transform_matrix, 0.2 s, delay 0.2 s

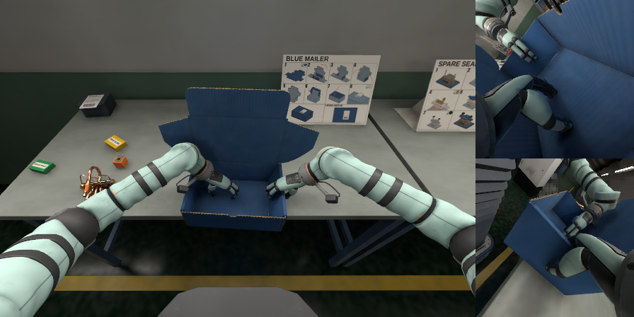R 417 -137 900, 1 6 -100, 8 99 6, 19, tips 13 34 103, 18 65 105, 3 66 104. L 447 50 865, 1 -1 -100, 9 100 -1, 57, tips 13 -4 104, 18 -74 105, 3 -74 105. Base. Head 0 45. Camera 100 -1 1443, 67 0 -75, 0 -100 0
right matrix: -0.996 0.083 0.013 0.417 0.084 0.995 0.061 -0.137 -0.008 0.061 -0.998 0.900; gripper: 0.019; thumb: 0.013 0.034 0.103; index: 0.018 0.065 0.105; middle: 0.003 0.066 0.104
left matrix: -0.996 0.089 0.008 0.447 0.089 0.996 -0.007 0.050 -0.009 -0.006 -1.000 0.865; gripper: 0.057; thumb: 0.013 -0.004 0.104; index: 0.018 -0.074 0.105; middle: 0.003 -0.074 0.105
base: 0.000 0.000 0.000
head: 0.000 0.786

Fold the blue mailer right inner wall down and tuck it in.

right matrix: -0.996 0.083 0.020 0.418 0.085 0.985 0.150 -0.136 -0.007 0.151 -0.989 0.900; gripper: 0.003; thumb: 0.016 0.056 0.092; index: 0.017 0.049 0.102; middle: 0.003 0.063 0.104
left matrix: -0.996 0.085 0.002 0.447 0.085 0.996 0.004 0.052 -0.002 0.004 -1.000 0.854; gripper: 0.058; thumb: 0.015 -0.008 0.105; index: 0.017 -0.074 0.105; middle: 0.003 -0.083 0.106
